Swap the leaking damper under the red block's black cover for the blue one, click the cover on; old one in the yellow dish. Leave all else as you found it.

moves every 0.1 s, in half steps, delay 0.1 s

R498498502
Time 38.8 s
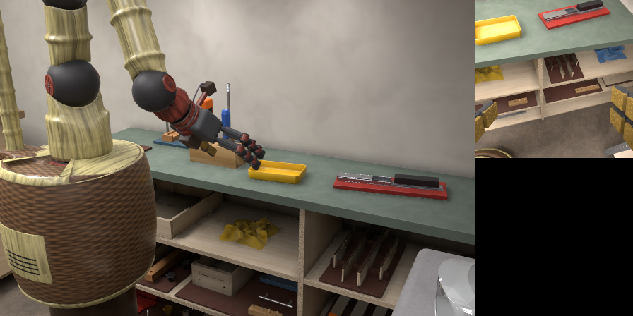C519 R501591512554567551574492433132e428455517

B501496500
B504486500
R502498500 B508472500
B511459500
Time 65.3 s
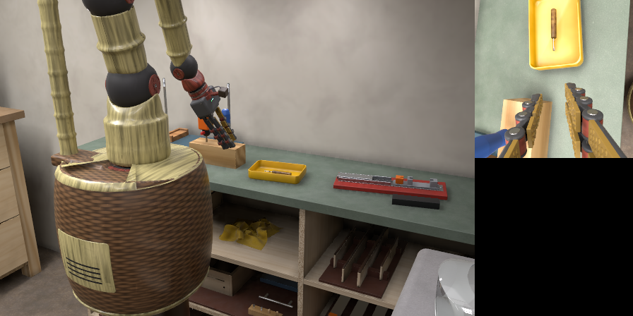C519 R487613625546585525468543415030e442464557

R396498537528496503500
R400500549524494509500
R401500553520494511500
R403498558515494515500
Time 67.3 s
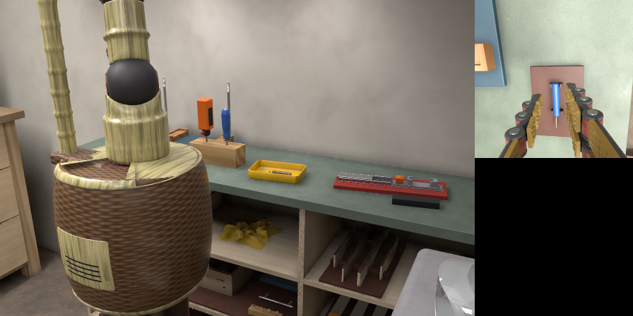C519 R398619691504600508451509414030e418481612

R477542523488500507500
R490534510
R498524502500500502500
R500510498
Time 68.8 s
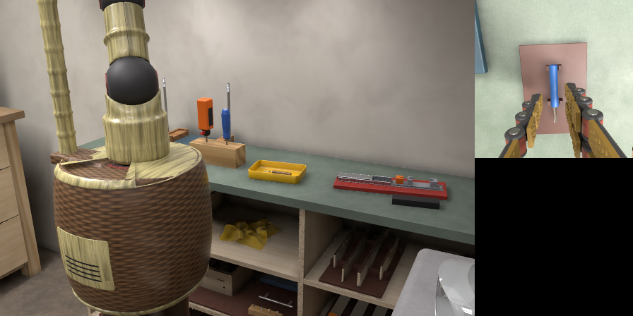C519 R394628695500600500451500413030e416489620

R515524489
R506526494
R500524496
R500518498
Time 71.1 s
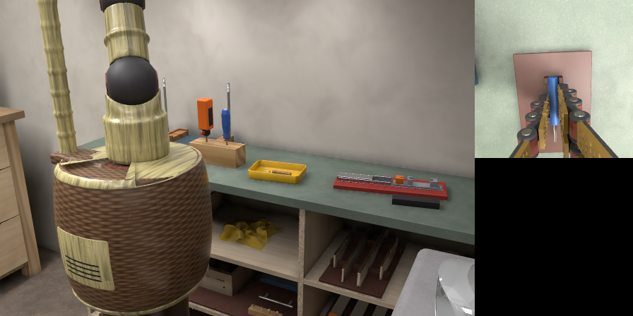C519 R396636694500600500450500413011e417492622

R506434490504500500500
R515418481506500496500
R536420458516500493500
R557442437525500487500
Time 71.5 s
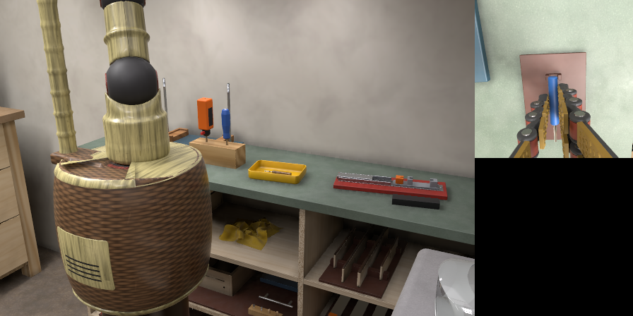C519 R398623692501600504451504413011e419480612

R572464421533500484500
R574476419535500482500
R572486421531500481500
R567490427527500483500
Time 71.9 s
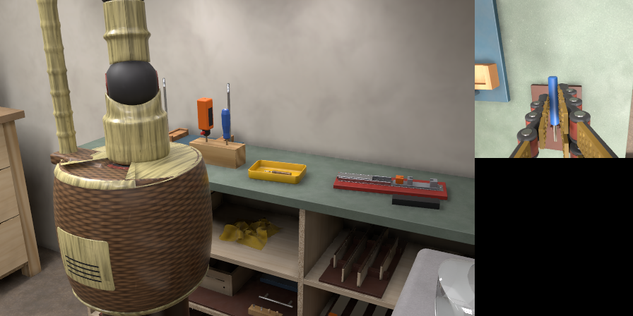C519 R412616676511596527452529417011e424469591

R571494427523500483500e522498419
R580494424521500481500
R584494422517500481500e526504421
R588490422513500481500
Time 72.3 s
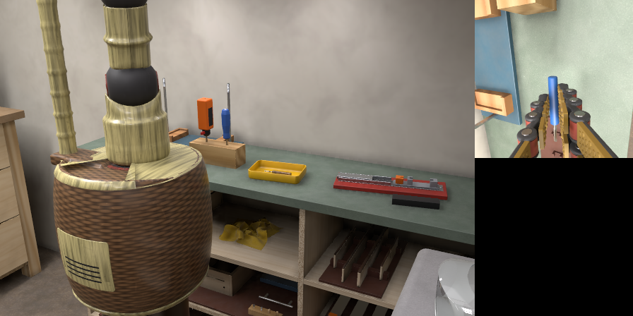C519 R425616663520589540457545422011e429469576

R590492424507500480500
R591494428501502480500
R593496430497504482500
R595496432493504482500
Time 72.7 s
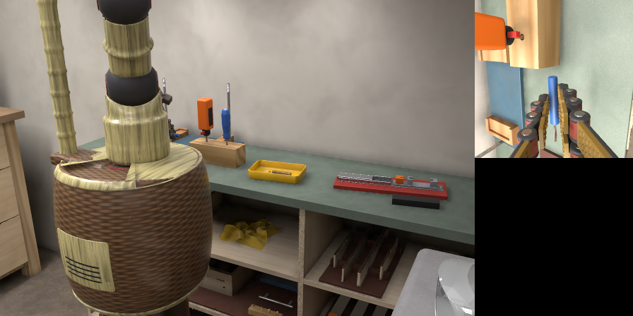C519 R443615648531584546463555425011e435470560

R599494433491504482500
R603494435489504481500
R605494439489506483500
R605496445487506483500
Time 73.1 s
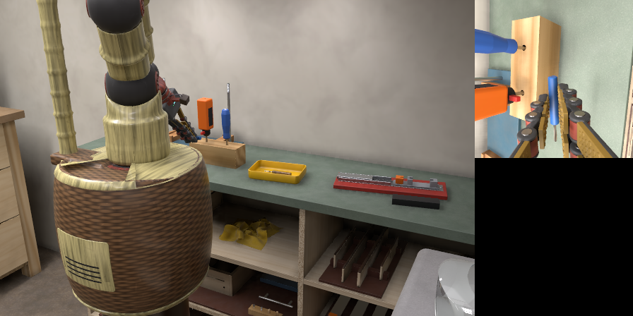C519 R463614635541582541468554422011e438469552

R607496447485506483500
R608496451485504483500
R610496453483504485500
R612496455483506487500
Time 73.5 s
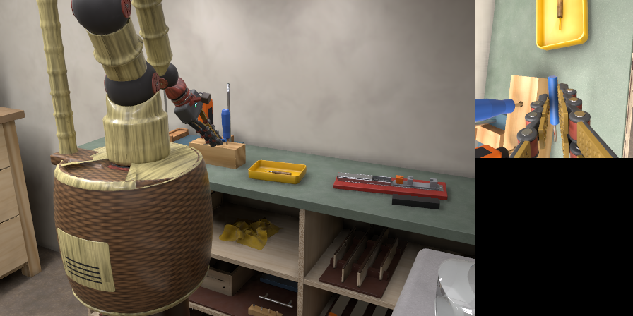C519 R484614625550581532472550418011e441468551

R612494459483506487500
R614494461481506487500
R614496463480506489500
R614498465482506491500
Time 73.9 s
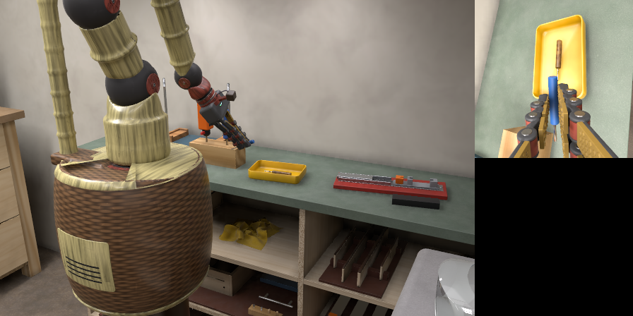C519 R507614617556580521473541413011e446468556

R614496467482504493500
R614496465484504493500
R616496465484504495500
R614498465484502497500
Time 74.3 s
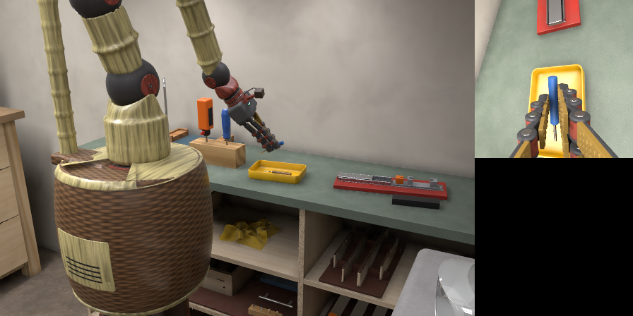C519 R529614610560580510472532410011e456468562

R614496467486502499500
R614498467486502499500
R616498469488502501500
R614500469488502505500
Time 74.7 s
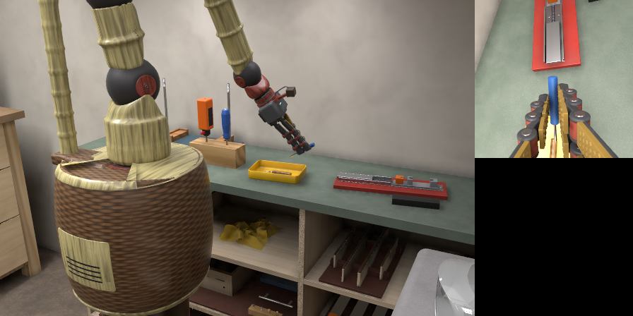C519 R555614603559581500471521407011e474470568

R614498469490502508500
R614500469492500510500
R610500469493500514500
R606500469493500516500
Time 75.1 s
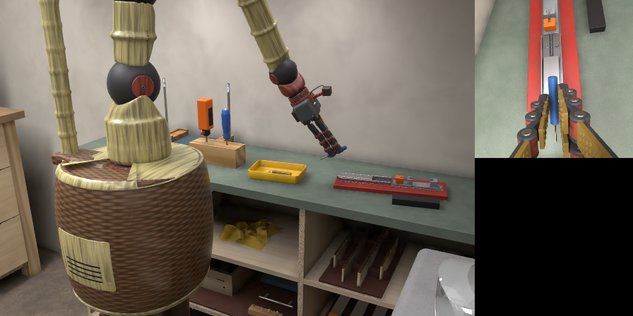C519 R575615598554584495469514406011e489470570

R597500473497500518500e584520500
R587500476499498518500
R583494478501498518500
R579498478501498522500
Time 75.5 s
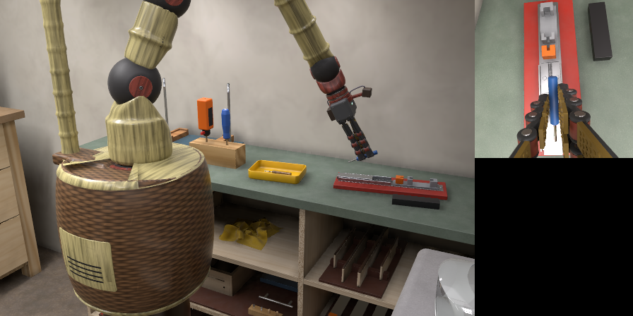C519 R597616593543590493468508406011e506472570

R583502480503498526500
R587504478505498528500
R593508476507498530500
R589514478509498530500
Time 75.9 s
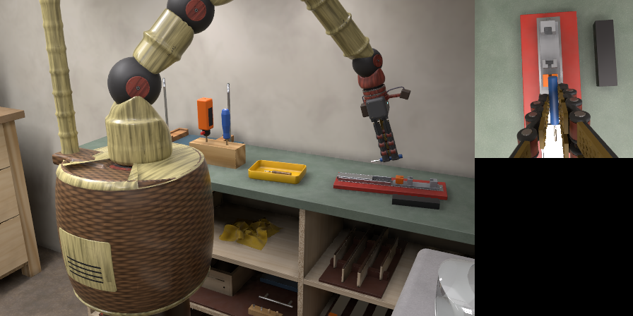C519 R614617588526596494468503405011e521481566

R579522480507498528500
R563528483505498522500
R543534486503500514500
R524532491504500508500
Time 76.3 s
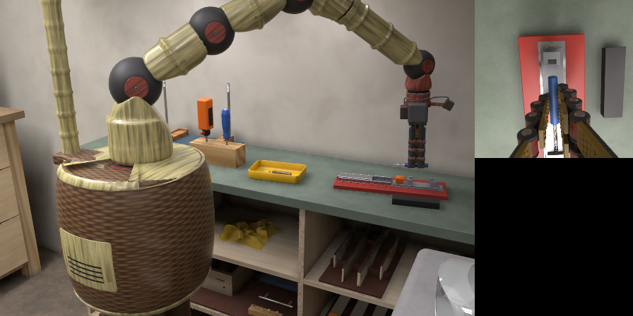C519 R632622584504600499469500405011e538503563

R508524494
R502514498500500500500
hold
hold
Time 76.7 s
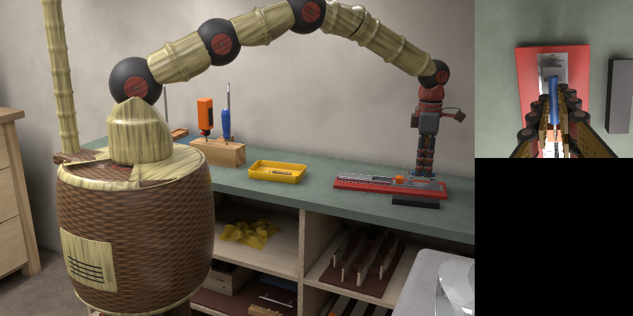C519 R636628583500600500469500405011e542514562

R498496498
hold
hold
R496496500
hold
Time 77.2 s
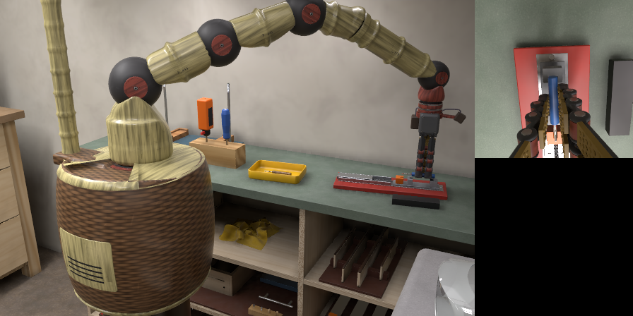C519 R636628583500600500468500405011e542514562

hold
R494496502
R492496502
hold
hold
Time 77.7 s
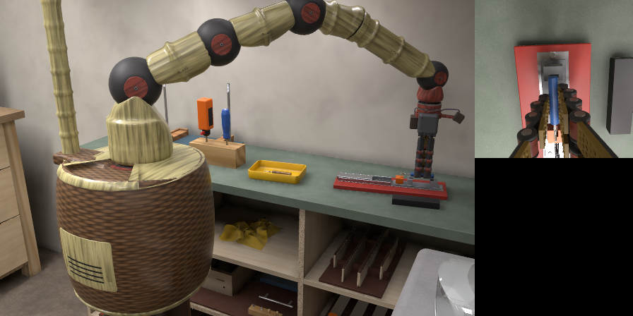C519 R635628584500600500468500405011e542513562

hold
R496502498
R496508498
R496516498
R496518500
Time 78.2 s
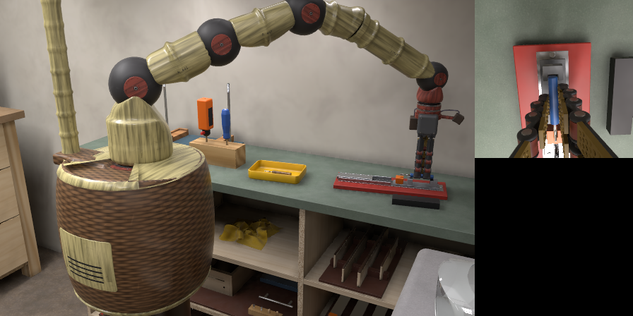C519 R635630584500600500468500405011e542514562

R496516500
R496510500
hold
R496498500
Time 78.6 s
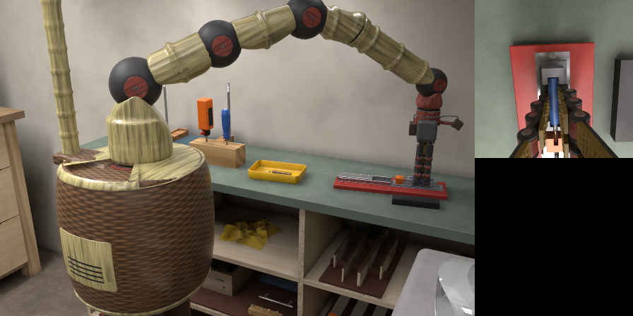C519 R635634584500600500468500405011e543516562

hold
hold
R496498500500500502514
hold
hold
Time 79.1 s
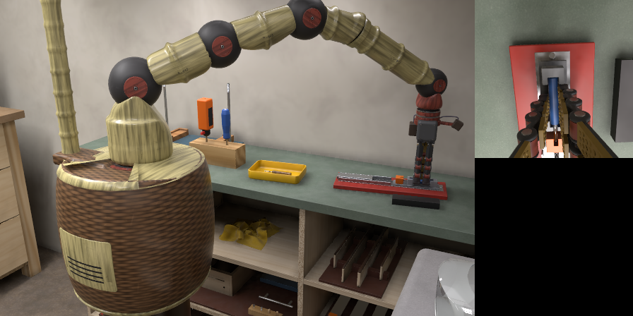C519 R635634584500600500468500405011e543516562

hold
hold
hold
R498494498
